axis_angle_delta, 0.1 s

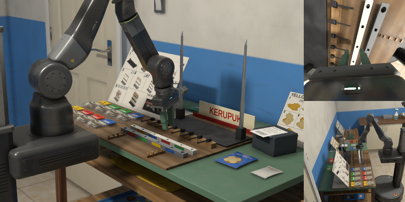R 469 -123 86, 15 -1 -99, -94 -31 -14, 34. Base. Camera -607 -1383 617, 60 76 -26, 78 -62 1

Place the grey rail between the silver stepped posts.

position: -2.1 1.6 -0.4; rotation: 0.13 0.44 -0.89 9.0
base: 0.0 0.0 0.0
